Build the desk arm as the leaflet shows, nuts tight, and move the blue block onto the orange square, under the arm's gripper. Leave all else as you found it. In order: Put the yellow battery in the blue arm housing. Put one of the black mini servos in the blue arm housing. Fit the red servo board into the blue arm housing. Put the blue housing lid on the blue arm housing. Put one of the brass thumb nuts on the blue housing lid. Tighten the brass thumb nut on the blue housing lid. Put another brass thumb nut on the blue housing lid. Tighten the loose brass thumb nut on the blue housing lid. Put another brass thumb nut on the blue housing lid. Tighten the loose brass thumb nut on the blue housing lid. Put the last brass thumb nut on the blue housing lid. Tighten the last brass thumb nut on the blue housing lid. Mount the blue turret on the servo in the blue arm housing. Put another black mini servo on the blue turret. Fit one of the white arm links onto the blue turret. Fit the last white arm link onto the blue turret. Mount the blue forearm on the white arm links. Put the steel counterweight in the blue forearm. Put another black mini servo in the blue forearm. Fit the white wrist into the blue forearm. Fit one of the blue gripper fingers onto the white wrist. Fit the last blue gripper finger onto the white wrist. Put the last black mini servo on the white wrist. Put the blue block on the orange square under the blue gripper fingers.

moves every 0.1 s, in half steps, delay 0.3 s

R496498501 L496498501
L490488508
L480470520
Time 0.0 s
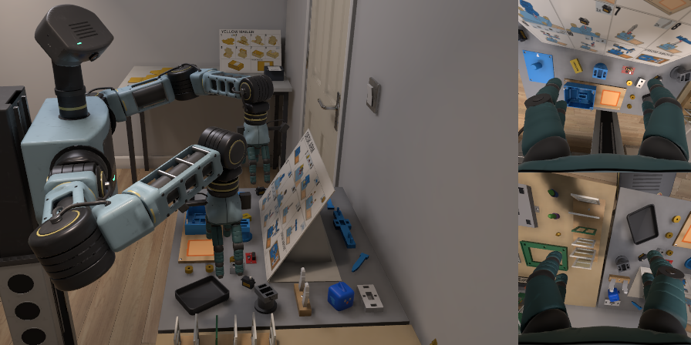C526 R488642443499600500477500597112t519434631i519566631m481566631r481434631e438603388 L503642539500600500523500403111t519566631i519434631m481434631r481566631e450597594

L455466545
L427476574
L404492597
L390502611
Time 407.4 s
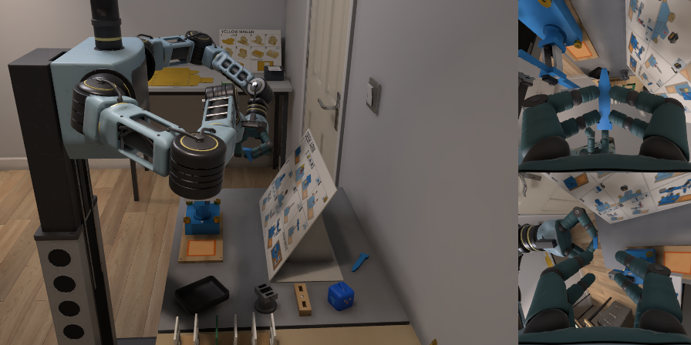C526 R491624543513573567486569429028t519477631i519522631m481522631r481478631e480590431 L498643559486571430598500480009t518512608i519487608m481487608r481513608e452582646

L498498500
hold
R498502500502500500500
hold
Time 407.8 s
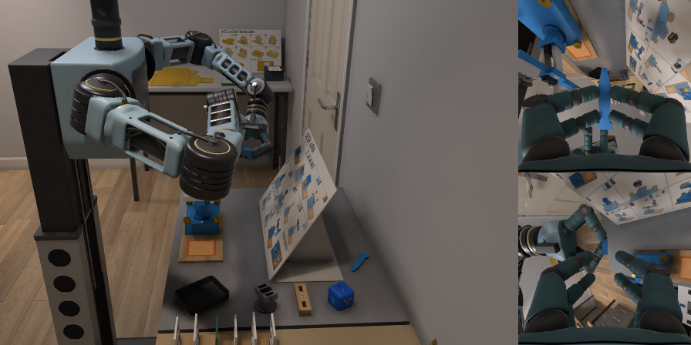C526 R492628549514571569486570430028t519477631i519522631m481522631r481478631e482593435 L498644558486571431598500481009t518512608i519487608m481487608r481513608e452582646

hold
hold
hold
hold
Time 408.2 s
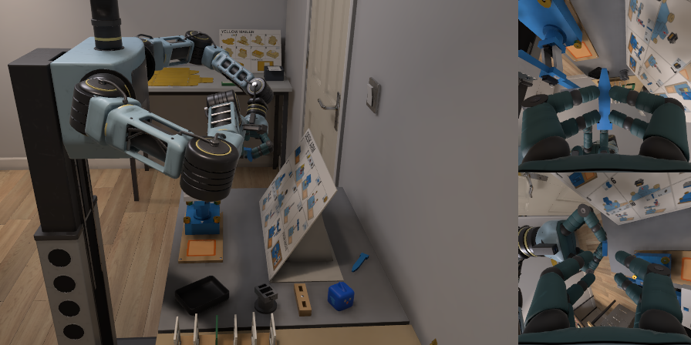C526 R492629549514571569486571431028t519477631i519522631m481522631r481478631e482594435 L498643559486571430598500481009t518512608i519487608m481487608r481513608e452582647

R501508512t500505500i500496500m500495500r500504500
R507518522
R508526529500498502500t500505500i500496500m500495500r500504500
R506524526t500505500i500496500m500495500r500504500e512508525
R503516516t500505500i500496500m500495500r500504500e509502519
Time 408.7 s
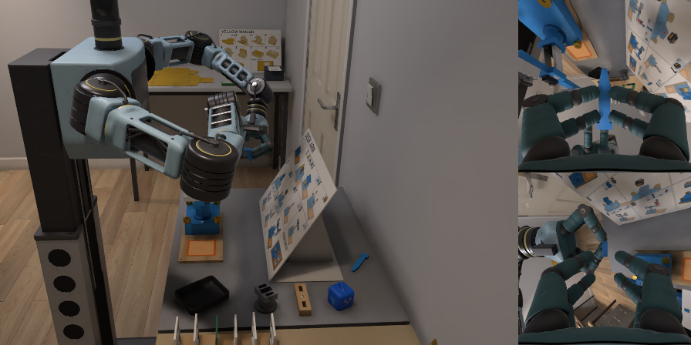C526 R492630550513571570486571431023t519481631i519520631m481519631r481480631e482594436 L498643559486571431598500481009t518512608i519487608m481487608r481513608e452582647

R499508508t500505500i500496500m500495500r500504500
Rt500505500i500496500m500495500r500504500
Rt500505500i500496500m500495500r500504500
Rt500505500i500496500m500495500r500504500
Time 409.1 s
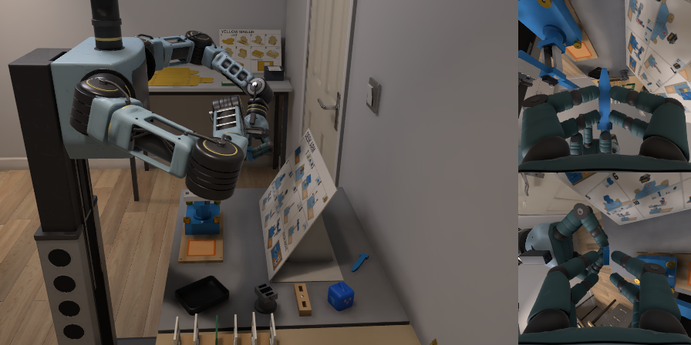C526 R493633554512571569486570430013t519487631i519515631m481514631r481484631e484595439 L498643559486571430598500481009t518512608i519487608m481487608r481513608e452582647

Rt500505500i500496500m500495500r500504500
Rt500501500i500501500m500495500r500504500
Rm500496500r500504500
Rt500499499r500504500
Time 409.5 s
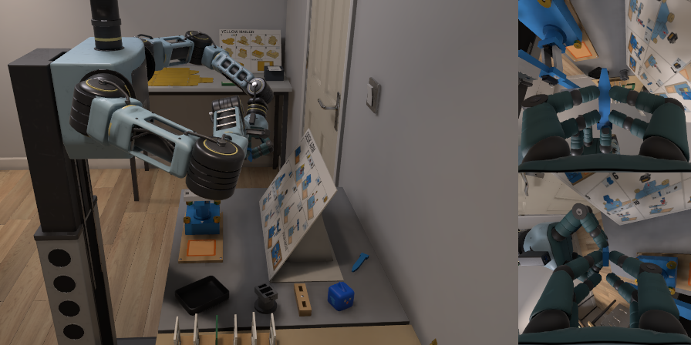C526 R493633554512571570486571431005t519491632i519513631m481508631r481489631e484595439 L498643559486571430598500481009t518512608i519487608m481487608r481513608e452582647

Rr500504500
Rt500502499i500498499m500498499r500501499
Rt500510496i500487495m500487493r500512494
Rt500517492i500476488m500476486r500523487
Rt500520489i500470483m500470480r500529481
hold
Ri500471483
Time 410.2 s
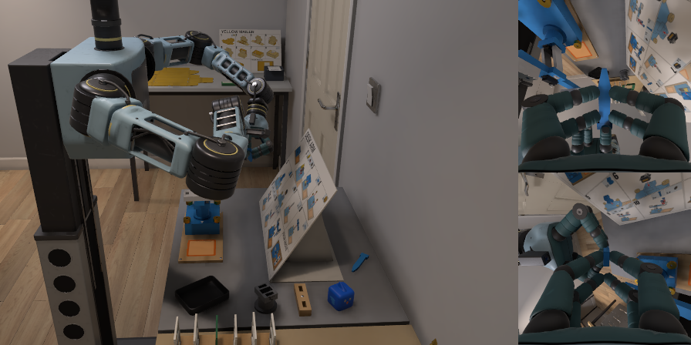C526 R493633554512571570486571430002t519494630i519512630m481503630r481493630e484595439 L498643559486571431598500481009t518512608i519487608m481487608r481513608e452582647

Rm500472481
hold
R498498496
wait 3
Lt500499500i500503499m500502499r500498499
Lt500500499i500500499m500499500r500500499
Lt500502500i500498500m500498500r500502500
Lt500504500i500496500m500496500r500504500
Lt500511500i500490500m500490500r500510500
Lt500511501i500489501m500490501r500511501
Li500492501r500508501
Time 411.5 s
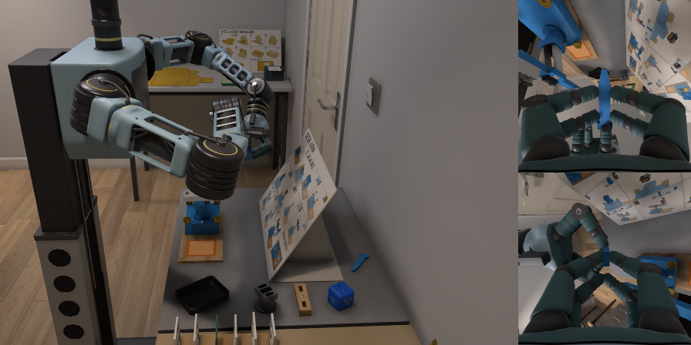C526 R493633554512571570486571431001t519494630i519512630m481503630r481493630e484595439 L498643559486571431598500481012t518514608i519485609m481486609r481515609e452582647

hold
Li500499500r500501500
Lm500499500
hold
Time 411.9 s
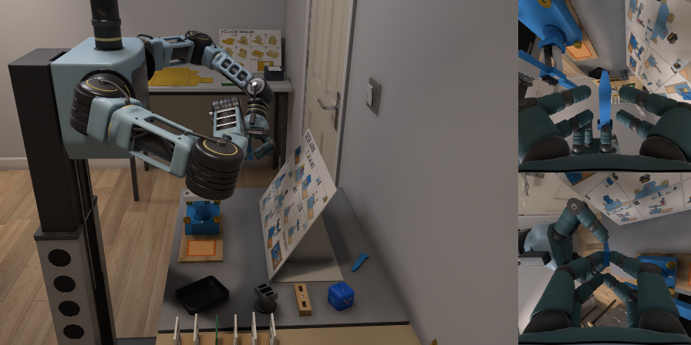C526 R493633554512571570486571431001t519494630i519512630m481503630r481493630e484595439 L498643559486571430598500481034t518525609i519475610m481476609r481525610e452582647

hold
L500492506
L501478518
R491492491490516501500 L504466530
R479478481474544504500 L505458538
R466470466457570511500 L503462542508516499500
R459470455449588517500 L499474542525542492500
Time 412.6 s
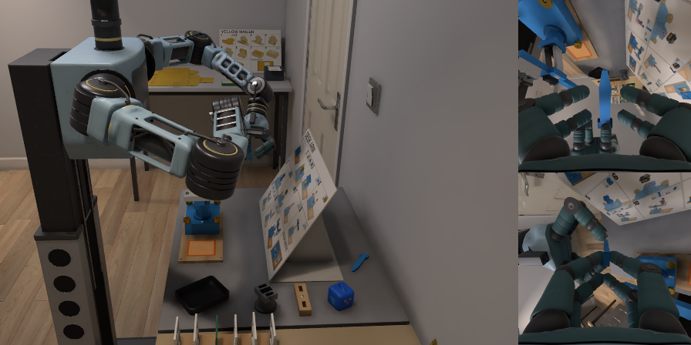C526 R493633554512571569486571430001t519494630i519512630m481503630r481493630e484595439 L499642560486571431598500481034t518525609i519475610m481475610r481525609e450581647

R455478447446598525500 L495488542539568485500
R454486441446600531500e533462608 L495498540548586477500e565464456
R454490437449602539500e524464594 L493502540550594471500
R452492437455600545500e515446571 L489502539549598463500
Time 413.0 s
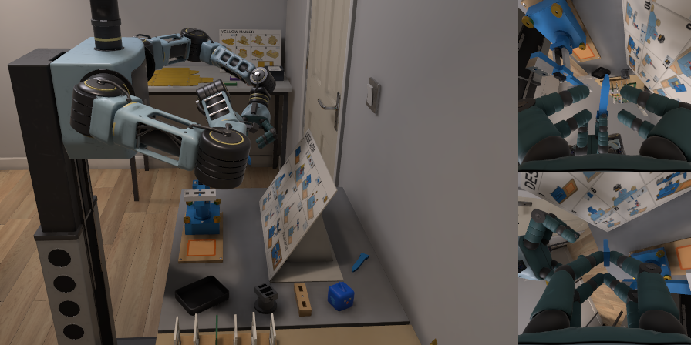C526 R489630549527584546457554427001t519494630i519512630m481503630r481493630e489590450 L499637567481575437595499470034t518525609i519475610m481475610r481525609e451579647

R452494437461600550500e512436537 L485502539545598457500
R452494435468600554500e506440504 L483504541537598450500
R459496445477586549500e501464486 L483506541531598448500
R472494462486558535500e499482484 L485504543524598443500
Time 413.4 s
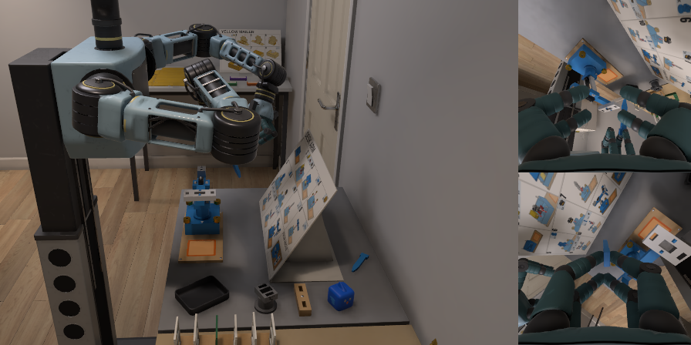C526 R482629539522597509415524452001t519494630i519512630m481503630r481493630e493583462 L498638574471591470570498428034t518525609i519475610m481475610r481525609e459573642

L486504535517582453500
L490502523510554469500
L493500510505528484500
hold
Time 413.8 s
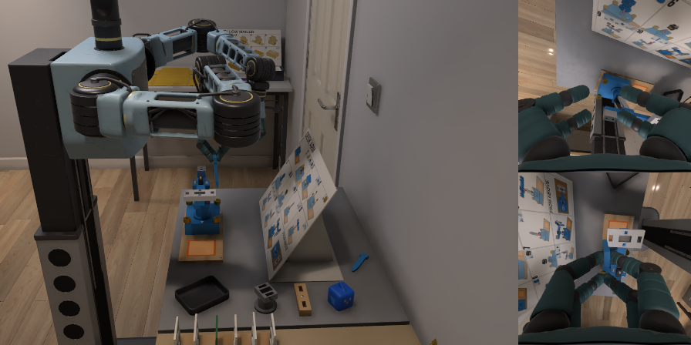C526 R476629531499600493400498491001t519494630i519512630m481503630r481493630e493579460 L496639582490599496524498403034t518525609i519475610m481475610r481525609e454571644

hold
L498498498
hold
hold
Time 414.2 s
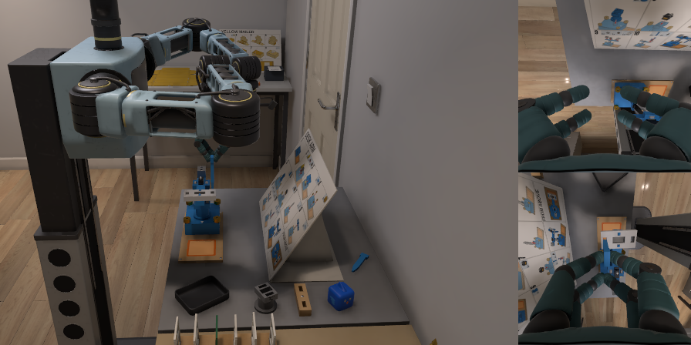C526 R476628530496600492400496493001t519494630i519512630m481503630r481493630e493579460 L495639584500600500506500400034t518525609i519475610m481475610r481525609e452571646

hold
hold
hold
Ri500470482
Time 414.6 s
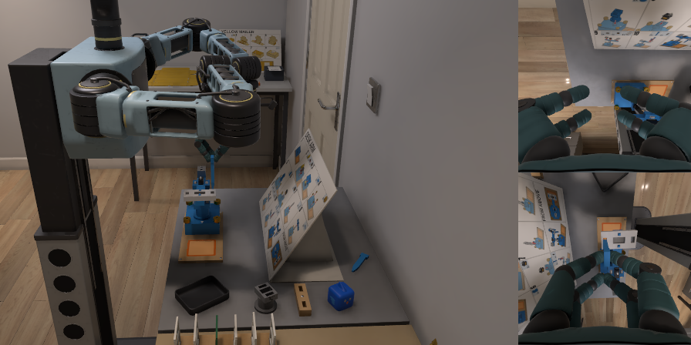C526 R476628530496600492400496493001t519494630i519512630m481503630r481493630e493579460 L495639584500600500506500400034t518525609i519475610m481475610r481525609e452571646

hold
L498500496
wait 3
R498500498
R498504498502500500500
R496508496506498500500
R496512496508498501500
R494514496508498499500
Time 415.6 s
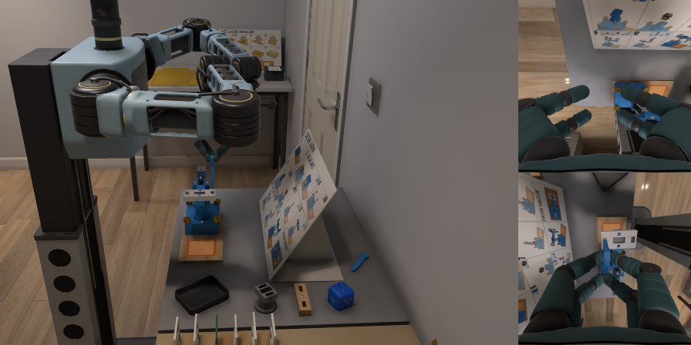C526 R476628530496600492400496493001t519494630i519512630m481503630r481493630e493579460 L496639584500600500506500400034t518525609i519475610m481475610r481525609e453571646

R496516496
R496516496504500500500
R498516498
R498514498
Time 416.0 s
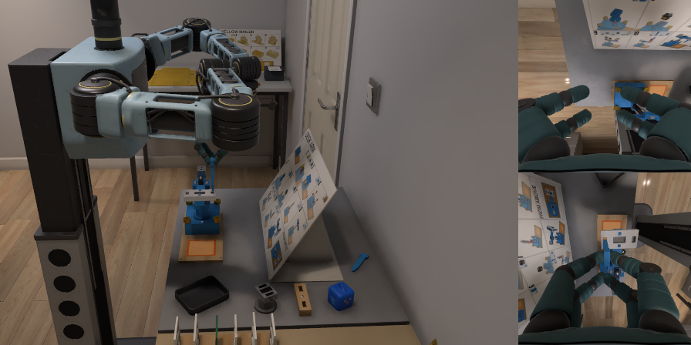C526 R475630530496600495400496492001t519494630i519512630m481503630r481493630e492580458 L496639584500600500506500400034t518525609i519475610m481475610r481525609e453571646

R496514498
R496514496
R498516496
R498516498
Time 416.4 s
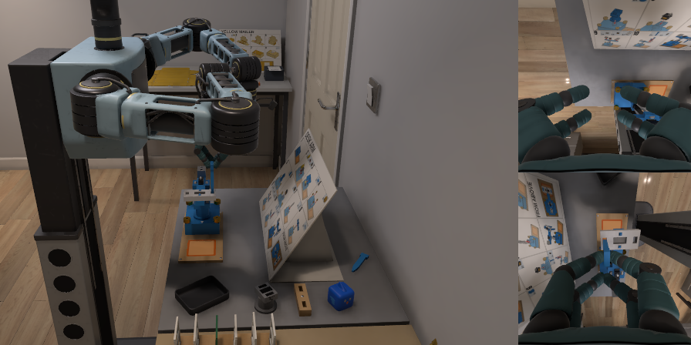C526 R475633530496600496400496492001t519494630i519512630m481503630r481493630e492582457 L496639584500600500506500400034t518525609i519475610m481475610r481525609e453571646

R498516498
R498514498
R498510498t500517491
hold
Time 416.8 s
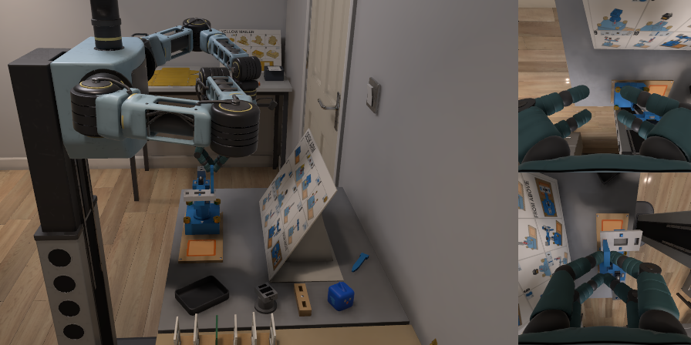C526 R475636530496600497400496492001t519494630i519512630m481503630r481493630e492583457 L496639584500600500506500400034t518525609i519475610m481475610r481525609e453571646

hold
hold
R498518498
R498538496
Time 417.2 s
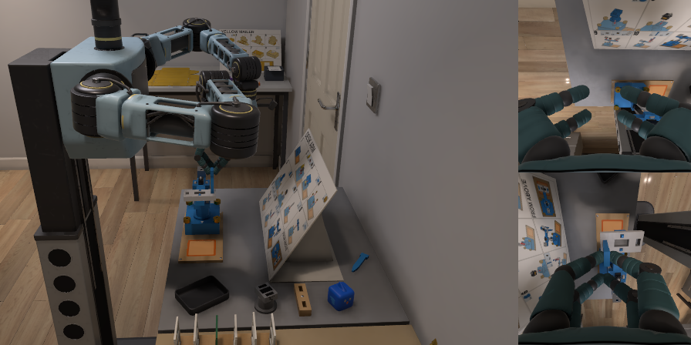C526 R475637530496600496400496492001t519494630i519512630m481503630r481493630e492583457 L496639584500600500506500400034t518525609i519475610m481475610r481525609e453571646

R498554496
R498560496
R496554496
R496546496
R496534496
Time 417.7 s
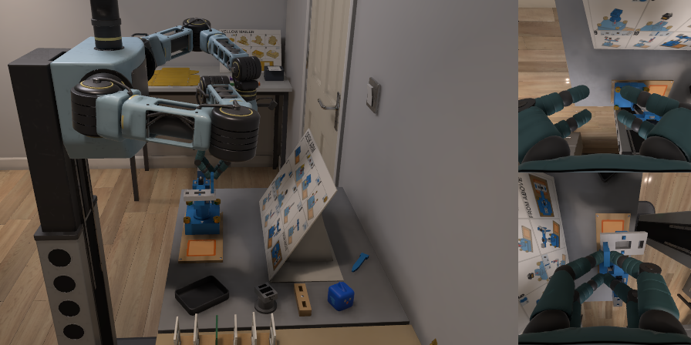C526 R475643529496600496400496492001t519494630i519512630m481503630r481493630e492587457 L496639584500600500506500400034t518525609i519475610m481475610r481525609e453571646

R498524498
R498514498
R498508498
hold
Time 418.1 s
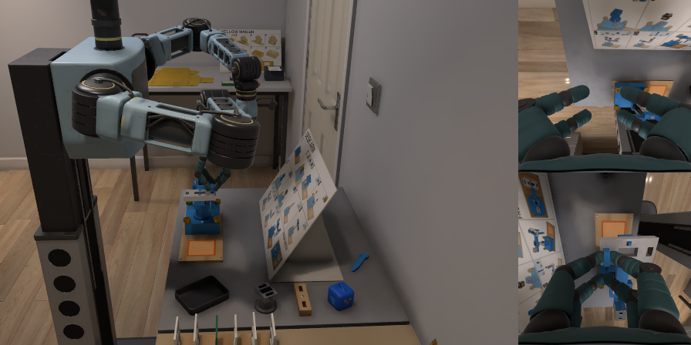C526 R475650529496600496400496492001t519494630i519512630m481503630r481493630e491590456 L496639584500600500506500400034t518525609i519475610m481475610r481525609e453571646

hold
hold
Rt500513493i500477487m500478486r500522487
Rt500505498i500492496m500492496r500508496
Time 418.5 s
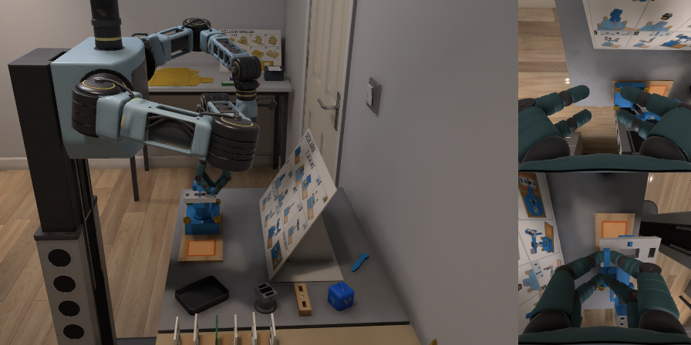C526 R475651529496600496400496492001t519494630i519512630m481503630r481493630e491590456 L496639584500600500506500400034t518525609i519475610m481475610r481525609e453571646

Rt500499500i500501500m500501500r500499500
Rt500497500i500503500m500503500r500497500
Rt500495500i500504500m500505500r500495500
Rt500492500i500507500m500510500r500494500
Ri500508500r500494500
Ri500504500
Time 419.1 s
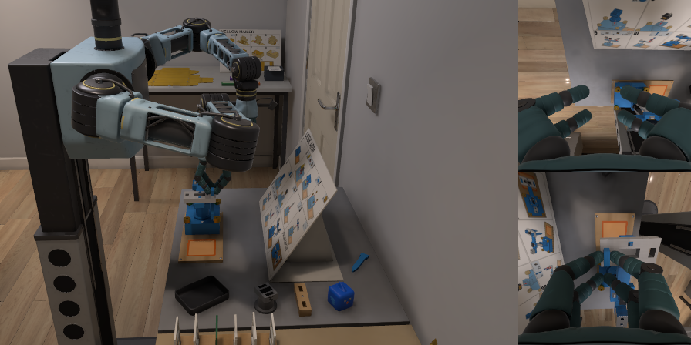C526 R475651529496600496400496492007t519491630i519514631m481506631r481491631e491590456 L496639584500600500506500400034t518525609i519475610m481475610r481525609e453571646

hold
hold
Rm500501500
hold
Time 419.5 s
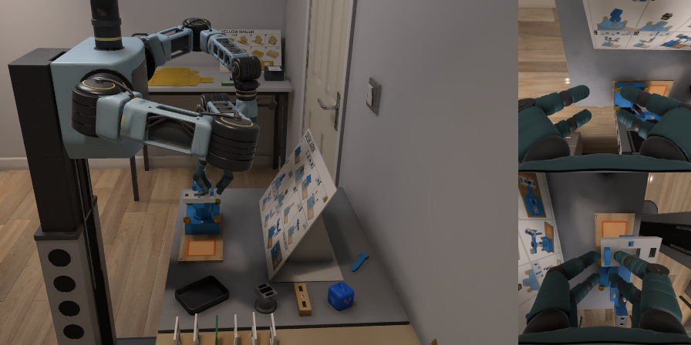C526 R475651529496600496400496492020t519484630i519521631m481514631r481485631e491590456 L496639584500600500506500400034t518525609i519475610m481475610r481525609e453571646

hold
R498480498t500491500i500509500m500510500r500490500 L480476497
R498458498 L460456495
R498438498i500507500 L424450493
R496432498i500500501 L402460494
R496448498i500497500 L414476494
R496470500500498500500
